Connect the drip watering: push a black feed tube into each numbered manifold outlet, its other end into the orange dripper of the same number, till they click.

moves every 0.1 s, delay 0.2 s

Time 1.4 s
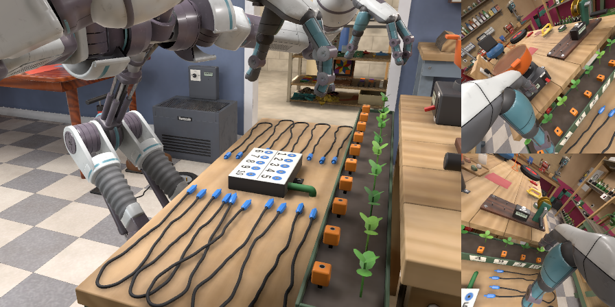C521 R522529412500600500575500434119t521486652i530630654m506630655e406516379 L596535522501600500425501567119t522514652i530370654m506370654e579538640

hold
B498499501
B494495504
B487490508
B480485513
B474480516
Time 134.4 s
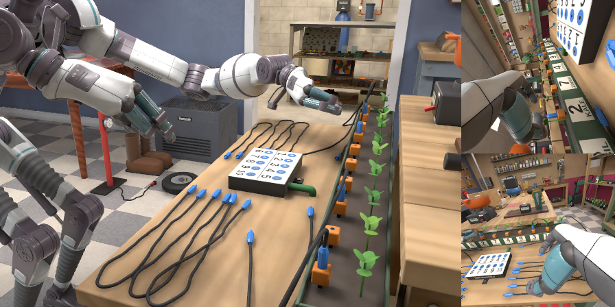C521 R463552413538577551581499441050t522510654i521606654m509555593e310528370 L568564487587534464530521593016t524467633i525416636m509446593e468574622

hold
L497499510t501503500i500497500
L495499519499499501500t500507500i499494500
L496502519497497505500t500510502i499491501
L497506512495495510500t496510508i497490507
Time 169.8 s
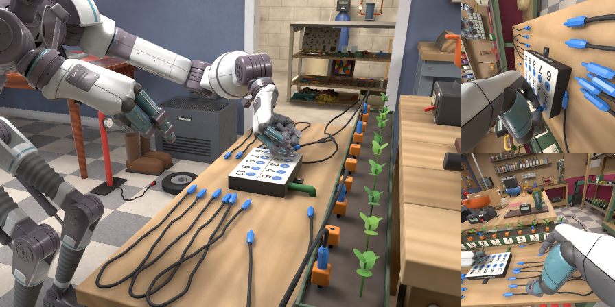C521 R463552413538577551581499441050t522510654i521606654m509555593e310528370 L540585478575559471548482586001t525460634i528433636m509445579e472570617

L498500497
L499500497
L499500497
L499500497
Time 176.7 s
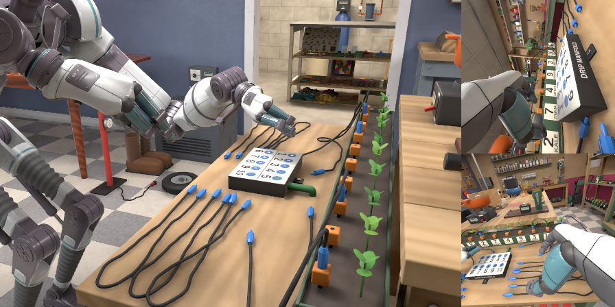C521 R463552413538577551581499441050t522510654i521606654m509555593e310528370 L539577482582552476503538593015t524467633i526417635m509446593e447606608

L499496504490490513500
L499497505490490513500
L499497505490490512500
L499497504490490512500
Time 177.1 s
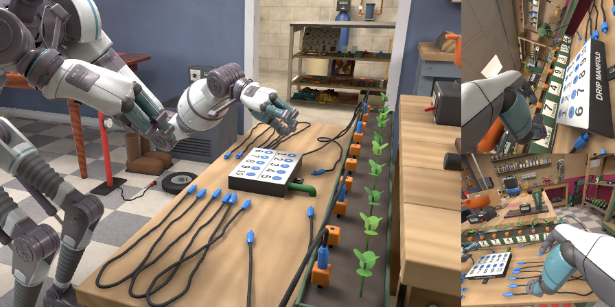C521 R463552413538577551581499441050t522510654i521606654m509555593e310528370 L538576484573564478482550585015t524467633i526417635m509446593e440613598

L499498504490490512500
L499498505490490512500e493505484
L499497505490491512500e499500493
L499496505490491512500e504497499
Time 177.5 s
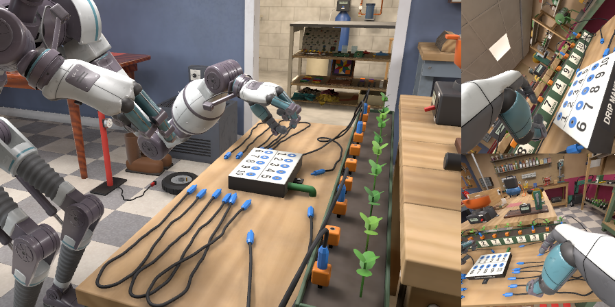C521 R463552413538577551581499441050t522510654i521606654m509555593e310528370 L537575486563574477461557572015t524467633i526417635m509446593e434618587

L499497505490490513500e504497499
L499498505490490513500e505497501
L498498504490491512500e505497500
L498498505491491512500e502499494
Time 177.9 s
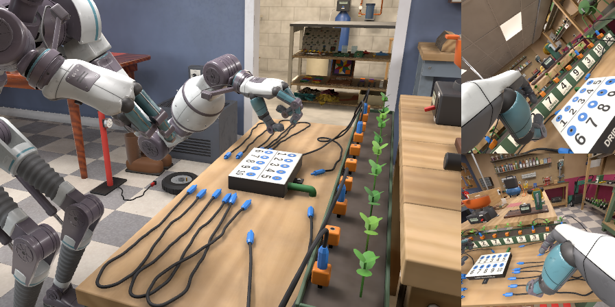C521 R463552413538577551581499441050t522510654i521606654m509555593e310528370 L536574488552581473440557556015t524467633i526417635m509446593e435618585

L499498505490491513500e504497497
L499497505490491513500e505496500
L499497506490490512500e508494505
L498497505490490512500e506496500
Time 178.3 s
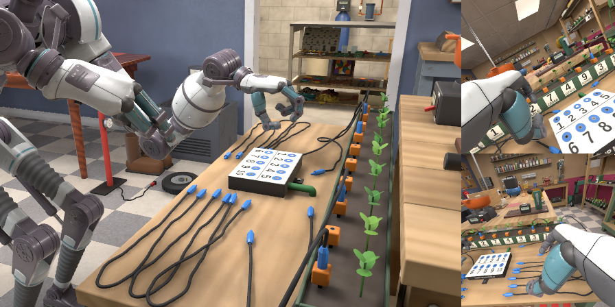C521 R463552413538577551581499441050t522510654i521606654m509555593e310528370 L535574490540585466424552539015t524467633i526417635m509446593e436617585

L498498505490491513500e504497497
L498498505490491513500e506496501
L499497506490491513500e504497497
L499497506490491513500e501499491
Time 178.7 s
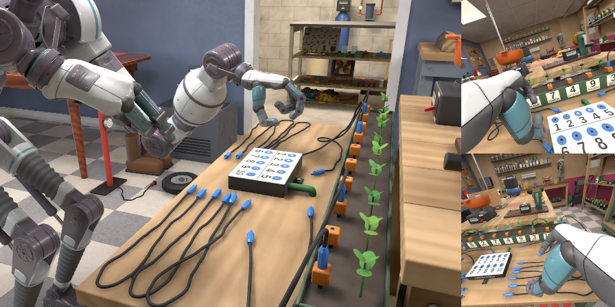C521 R463552413538577551581499441050t522510654i521606654m509555593e310528370 L534573492529586458411540520015t524467633i526417635m509446593e438615585

L498497505490491513500e504497498
L497497506491490512500e505496500
L498497507491490512500e503497497
L498496507490491513500e504497500
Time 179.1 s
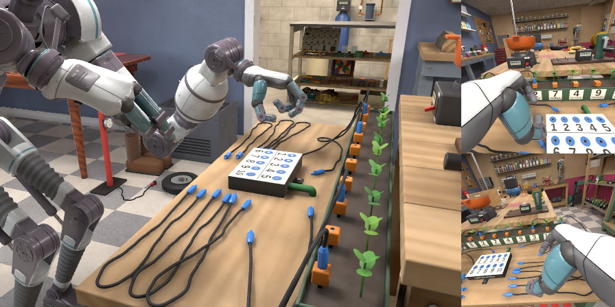C521 R463552413538577551581499441050t522510654i521606654m509555593e310528370 L533571494519583448403524502015t524467633i526417635m509446593e440614584

L498496507491492512500e505496502
L498497507493493510500e502499498
L498498505495495507500
hold
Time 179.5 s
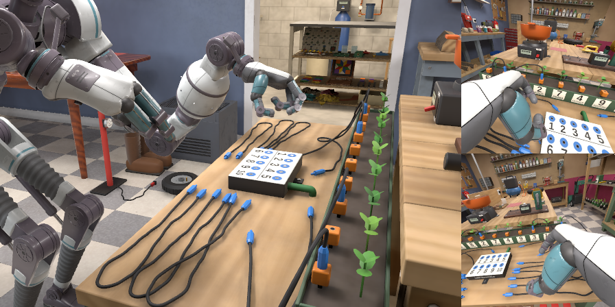C521 R463552413538577551581499441050t522510654i521606654m509555593e310528370 L531570497512578439401505487015t524467633i526417635m509446593e441613584

hold
hold
L510500502
L520501503500501500500
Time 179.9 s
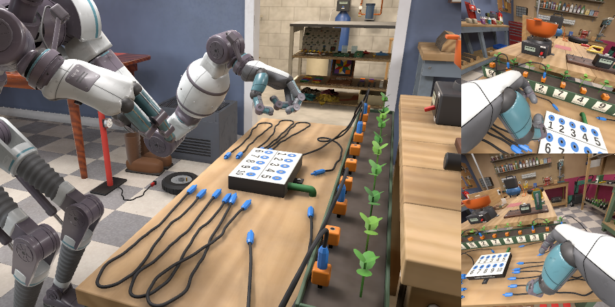C521 R463552413538577551581499441050t522510654i521606654m509555593e310528370 L531569497511577437401501484015t524467633i526417635m509446593e441613582

L522506503500507500500
L518511503500513500500
L514512503500517500500
L511511503499518500500
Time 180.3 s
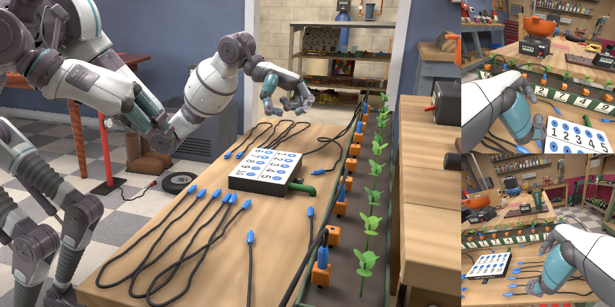C521 R463552413538577551581499441050t522510654i521606654m509555593e310528370 L538571498506577436400500491015t524467633i526417635m509446593e444611583

L509509502499518499500
L508509501499518499500
L508508501500519500500
L508508501500519500500
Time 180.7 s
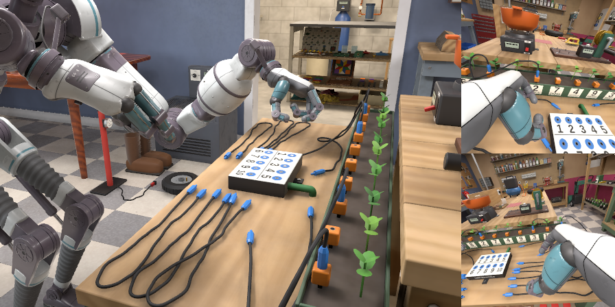C521 R463552413538577551581499441050t522510654i521606654m509555593e310528370 L542576499490577437401501517015t524467633i526417635m509446593e447608589

L508507501499518500500
L507508501499518500500
L507508501500519500500
L507508501500518500500
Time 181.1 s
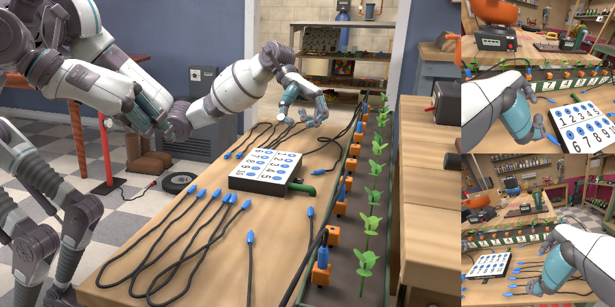C521 R463552413538577551581499441050t522510654i521606654m509555593e310528370 L544579499473577442410501543015t524467633i526417635m509446593e453603592

L507508500500518500500
L506509500500518500500
L506509500500518500500
L507511501500518500500
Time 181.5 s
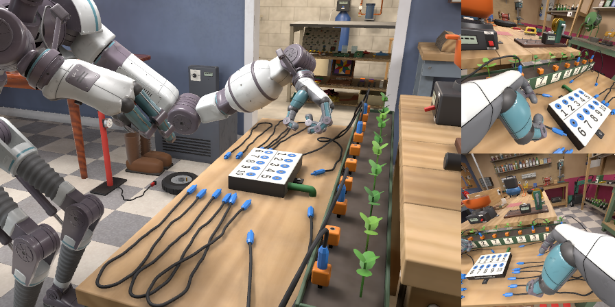C521 R463552413538577551581499441050t522510654i521606654m509555593e310528370 L546583500458577452425501567015t524467633i526417635m509446593e460595591

L507512500500518500500
L506514500500517500500
L505517500500512500500
L504519500500507500500
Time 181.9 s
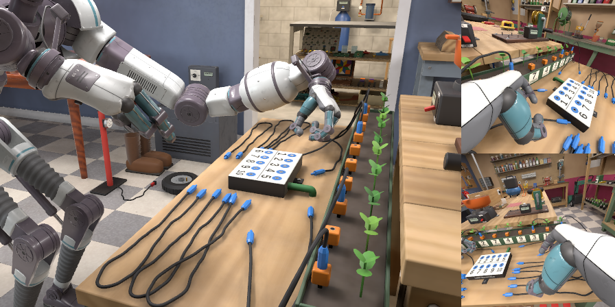C521 R463552413538577551581499441050t522510654i521606654m509555593e310528370 L549588500446577465446501584015t524467633i526417635m509446593e467586586

L502513500
hold
hold
hold
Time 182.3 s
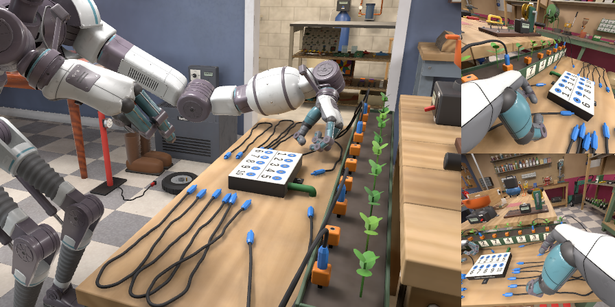C521 R463552413538577551581499441050t522510654i521606654m509555593e310528370 L550594501443576470455501589015t524467633i526417635m509446593e470581582

L493504496
L487509492
L488512492
L493511496
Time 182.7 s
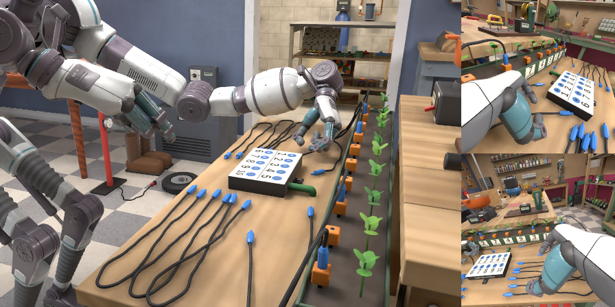C521 R463552413538577551581499441050t522510654i521606654m509555593e310528370 L548595500443577470454501589015t524467633i526417635m509446593e470582583

L497509498
L499508499
L500505500
hold
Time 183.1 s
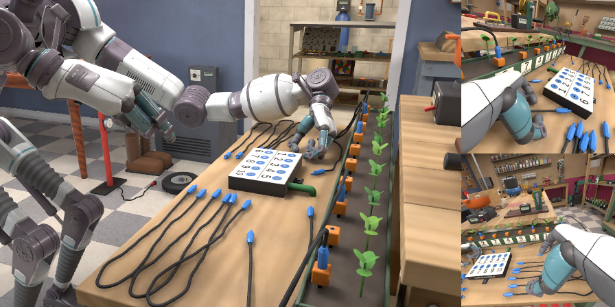C521 R463552413538577551581499441050t522510654i521606654m509555593e310528370 L545599498443577470454501589015t524467633i526417635m509446593e467587583

hold
Lt499499500i500502500
Lt499495500i500505500
hold
Li501505500
Li501505500
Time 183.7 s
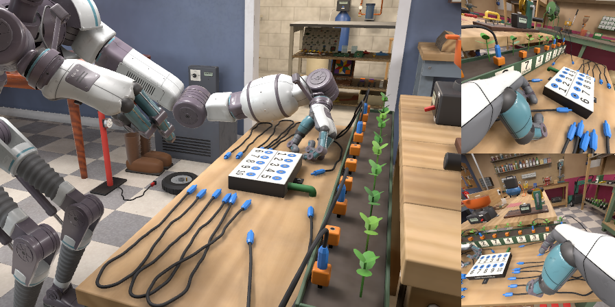C521 R463552413538577551581499441050t522510654i521606654m509555593e310528370 L545599498443577470454501589013t525466633i526419635m509446593e467587583

Li501505500
Lt499498500i500505500
Lt499497500i500505500
Lt499496500i501505500
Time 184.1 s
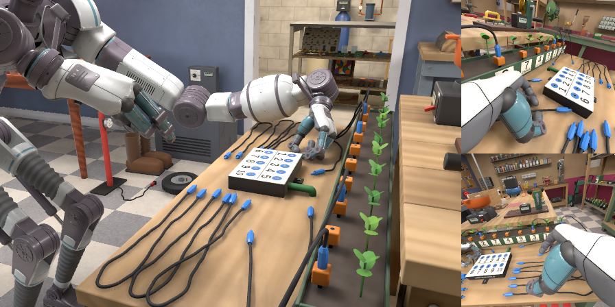C521 R463552413538577551581499441050t522510654i521606654m509555593e310528370 L545600498443577470454501589006t525462633i527425635m509446593e467587583

Lt499496500i501505500
Lt499496500i501505500
Lt499496501i500505500
Lt498496500i500505499
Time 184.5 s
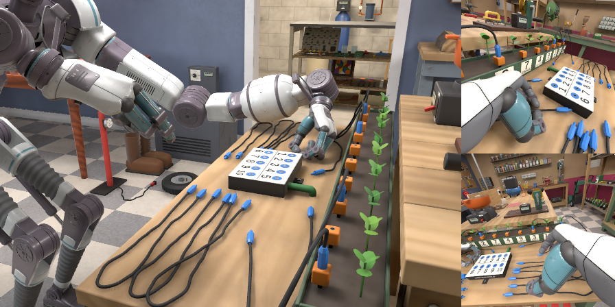C521 R463552413538577551581499441050t522510654i521606654m509555593e310528370 L545600498443577470454501589000t525459633i528431635m509446593e467587583

Lt498496500i500504499
Lt499496500
Lt499495500
Lt499495500
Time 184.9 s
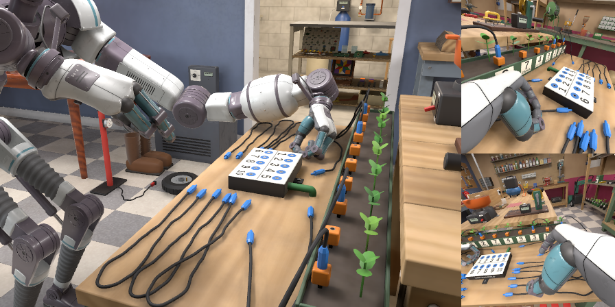C521 R463552413538577551581499441050t522510654i521606654m509555593e310528370 L545599498443577470454501589000t525455633i528437635m509446593e467587583

Lt499498499
Lt500494496i502507495m500500497
L501503501500499500500t500490494i502511493m500501496
L504502511500494500500t500488494i502512492m500501496
L506501522500488500500m500500496
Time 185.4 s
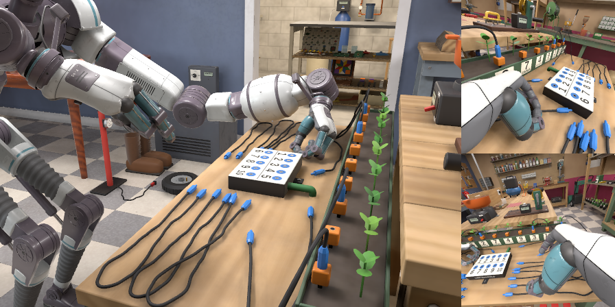C521 R463552413538577551581499441050t522510654i521606654m509555593e310528370 L545599498444577470454501589000t526454633i529436636m509446591e467587583

L506501527500483500500m500500496
L504501526500481500500m500500496
L502501524500481500500t500488494m500500496
L501501522500483500500m500500496
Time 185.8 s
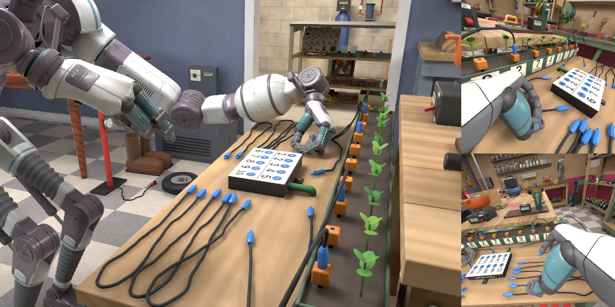C521 R463552413538577551581499441050t522510654i521606654m509555593e310528370 L548599506450577460438501579000t525453633i530437635m509446586e463592590

L500501519500487500500m500500496
L500501515500491500500m500499497
L499501513500493500500
L499501512500494500500m500498498
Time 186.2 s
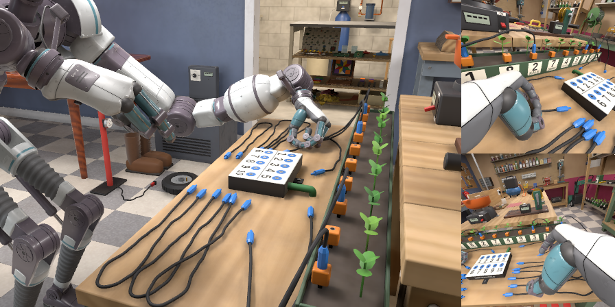C521 R463552413538577551581499441050t522510654i521606654m509555593e310528370 L549599514461577450422501563000t525453634i530437635m509446581e454600600

L500501508t500489494i500510493
Li501511493
L500501500t500488494
hold
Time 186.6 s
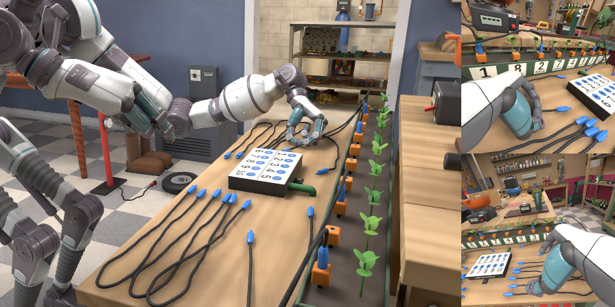C521 R463552413538577551581499441050t522510654i521606654m509555593e310528370 L549600518464577447418501557000t526453634i531438635m509444579e451603603

hold
Li503512492
Lt502489494i503510492
Lt501496497i501501496m500502503
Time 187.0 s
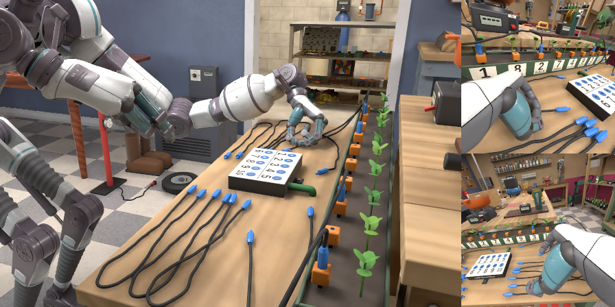C521 R463552413538577551581499441050t522510654i521606654m509555593e310528370 L549599518464577448418501557000t524453634i528437636m509444578e451603603

L500500501t501507499i499487499m500501505
L501499501t500514502i497480500m500500509
L501495501t500514501i497482501m500500508
L501490501i499491501m500499508
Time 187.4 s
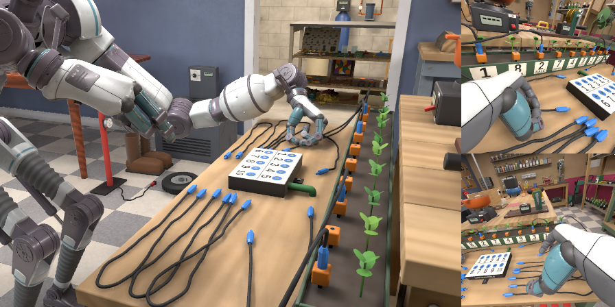C521 R463552413538577551581499441050t522510654i521606654m509555593e310528370 L549599519464577448418501557000t524456632i528430634m509446582e451603604

L502484502m500500506
L503477503
L503474504
L502484503
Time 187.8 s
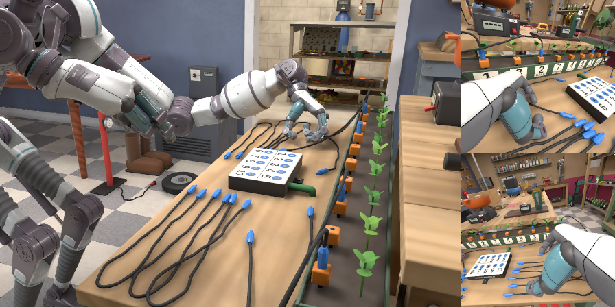C521 R463552413538577551581499441050t522510654i521606654m509555593e310528370 L549594519464577448418501558016t524467633i526416635m509445593e453601604

hold
L500501500
L500500500
R502498502t500501500i501496496 L499496501t500502500i499498500
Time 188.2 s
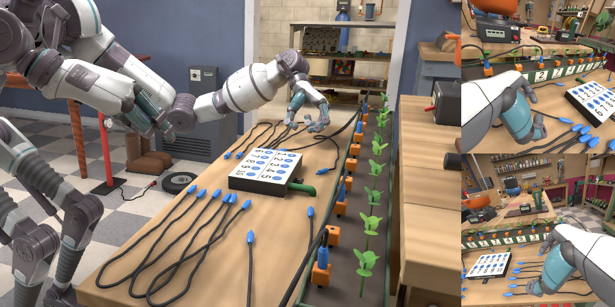C521 R463552413538577551581499441050t522510654i521606654m509555593e310528370 L550589520464577448418501558016t524467633i526416635m509445593e455599604

R510492507t500503497i501492490 L496486505t500506500i499494500
R520490513t501507491i502491486 L492476511500498500500t500509501i499491500
R532498521500503500500t502510484i503491486e543519498 L486471519500496501500t497510507i498490506
R539509526500507500500t502509483i502491491 L479471526500493501500t496510513i497490512
R542515528500509500500t501508489i502491496 L476472531499489500500t497510515i497490515
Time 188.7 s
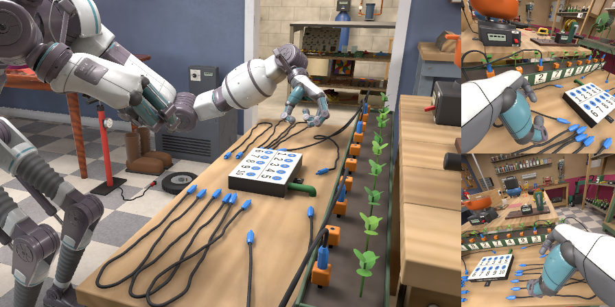C521 R467549416538577551581499441041t522515650i523597644m509555593e316531369 L548583522465577447418501557025t524473633i525410636m509445593e455598606

R541517529500511500500t500508495i500498499 L474474533499486500500t500509512i499495511
R541517529499512500500t500509499i500497500 L473474533500485501500t502506507i500495506
R541517528499514500500t500498502i500498499e561526516 L473475532500485501500t502503503e482508522
R542518528500515500500t500495502i500499500e562524520 L474475532500484501500t502501501e483507520
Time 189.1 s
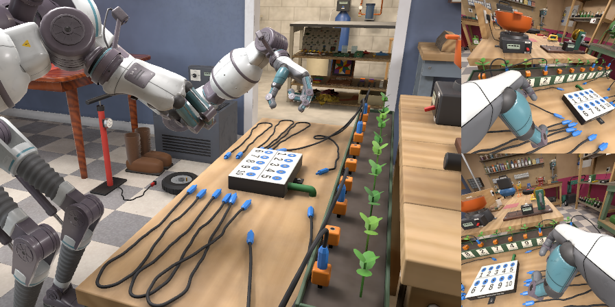C521 R484554427544577547573500432024t524526634i525587635m509555593e339543371 L539571535474577442410502543045t521487650i521397652m509445593e449601617

R542518529500516500500t500501499i500498500e563525525 L474475532500485501500t501501500e485504520
R541518529499516500500t500506498e563524530 L474475532500487501500t499501500e488501520
R541517529499516500500t500503498i500499500e562521533 L476477530500490501500t498501500
R541518529499517500500t501506498i501494498m500500498e561518537 L480481524500494501500
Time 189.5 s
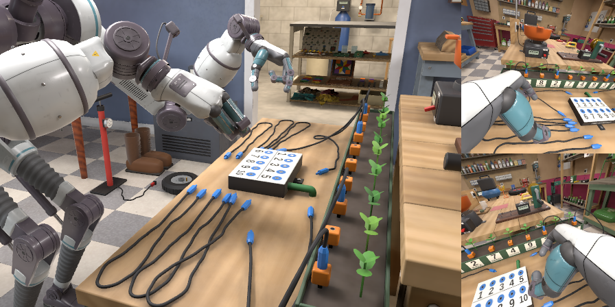C521 R502562438552577537558500418023t524527635i525585635m509555593e365553379 L528560549488577437402501520049t523489653i522394654m509445593e441604627

R542518529499517500500t500501500i500499500m500499500e559516542 L487486517
R542518529499517500500t500501500i500499500e556513545 L494493509
R542519529499516500500t500499501i500503501m500500501e554510547
R542519529499516500500e551508549
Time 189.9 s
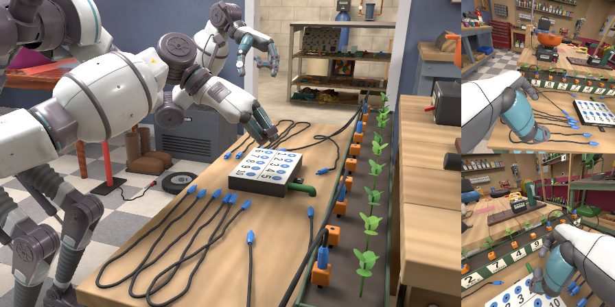C521 R520568450559577524537500407014t524533632i526581634m509554592e391561394 L520551559495576436400501509050t522490653i522394654m509445593e438603633

R542518529499515499500e547505551
R542518529499514499500e543503553
R540519528500513500500e539501553
R538524526500511500500e533502551
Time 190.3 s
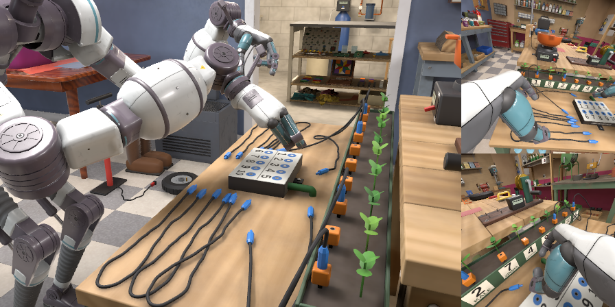C521 R538576461563577510516499401016t524533633i526584635m509554593e413565415 L520551560494577436400500510050t522490653i522394654m509445593e439603633

R532528521499509499500e525503545
R521530514
R511526507500503500500
R503515501
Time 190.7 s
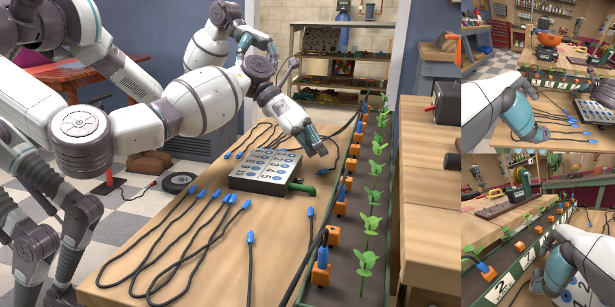C521 R554586472564577499500499400016t524532633i526584635m509554593e427565436 L520551560494577436400500510050t521490653i522394654m509445593e439603634

hold
hold
hold
R501509499
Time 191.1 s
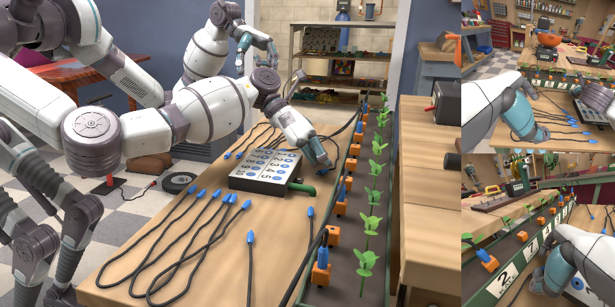C521 R557592473564577497497499400016t524532633i526584635m509554593e428567441 L520551560494576436400500510050t521490653i522394654m509445593e439603633

R501516498500500499500
R500516498
R500511499e498502499
R500509500
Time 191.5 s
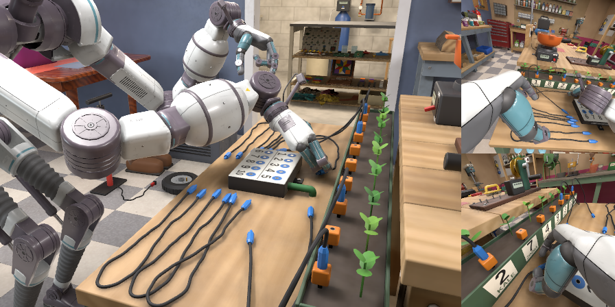C521 R557596473564577498497499400016t524532633i526584635m509554593e428569441 L520551560494576436400500510050t521490653i522394654m509445593e439603633

R500508500
hold
Rt499500500
hold
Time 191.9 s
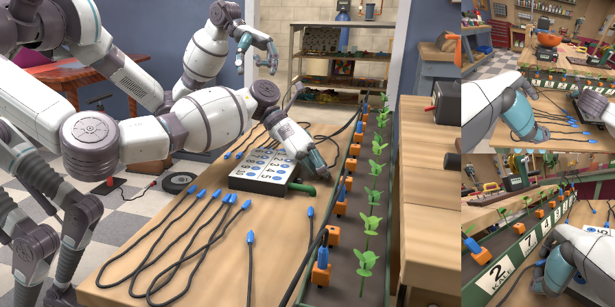C521 R557600473565576497497499400016t525533633i526584635m509554593e427570441 L519551560494576436400500510050t521490653i522394654m509445593e438603633

hold
Rt499503500i500497500
Rt499505500i500495500
hold
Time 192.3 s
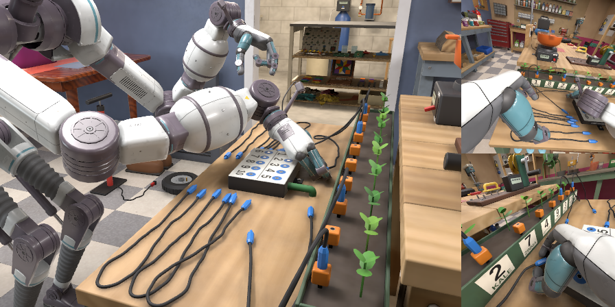C521 R557600473565576498497499400016t525533633i526584635m509554593e427571441 L519551560494576436400500510050t521490653i522394654m509445593e438603633

Ri500495500
Ri501495500
Ri501495500
Rt499502500i501495500
